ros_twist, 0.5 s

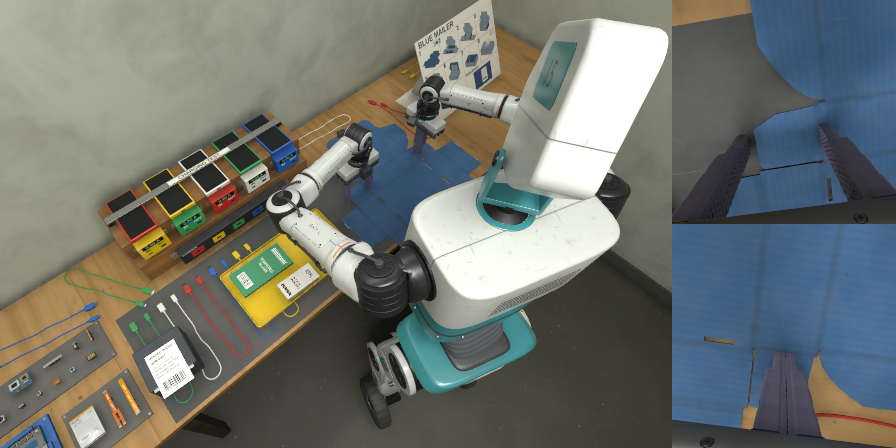R 581 -191 15, 0 0 -100, 95 30 0, 0. L 497 73 14, 1 -5 -100, 30 -95 5, 76. Base. Camera -178 415 1049, 49 -19 -85, -38 -93 -1

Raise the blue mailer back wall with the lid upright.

right_twist: {linear: {x: -0.001, y: 0.004, z: 0.000}, angular: {x: 0.00, y: 0.00, z: 0.00}}
right_gripper: {position: 0.004}
left_twist: {linear: {x: 0.003, y: -0.012, z: 0.044}, angular: {x: -0.11, y: -0.04, z: 0.00}}
left_gripper: {position: 0.075}
cmd_vel: {linear: {x: 0.000, y: 0.000}, angular: {z: 0.000}}
